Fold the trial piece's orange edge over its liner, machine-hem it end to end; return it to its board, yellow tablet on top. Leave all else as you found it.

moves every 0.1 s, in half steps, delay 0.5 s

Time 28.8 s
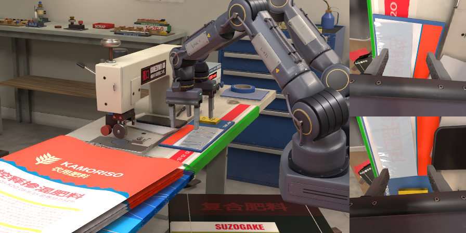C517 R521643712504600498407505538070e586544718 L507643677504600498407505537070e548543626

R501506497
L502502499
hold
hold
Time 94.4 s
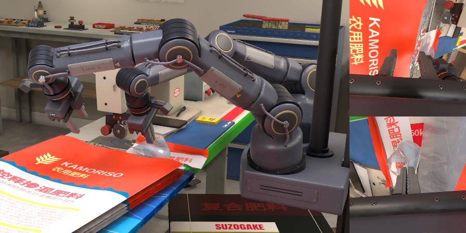C517 R480638627520587545466549420002e528574650 L433613588525576559530436571040e497558556

R495522494491500504500 L504498503500500500500
R497522495493500503500
R500512496495500504500
hold
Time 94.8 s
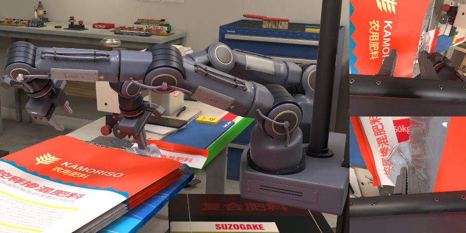C517 R475641622518590539464543417002e528581645 L428609579526575561529433569040e490571556

hold
hold
hold
hold
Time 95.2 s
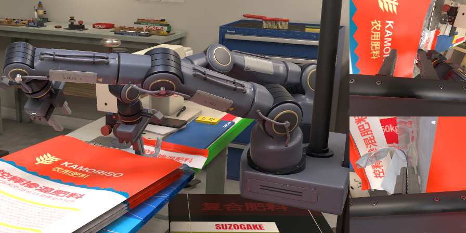C517 R474646620515593535463538415002e527581647 L428609579526575562529433569040e490571556

R504498503
R504498505
hold
hold
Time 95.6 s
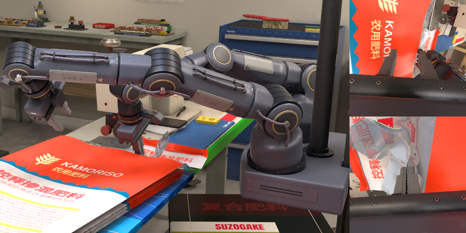C517 R474646620515593534463537415002e527581647 L428609579526575561529433569040e490571556

hold
hold
hold
hold
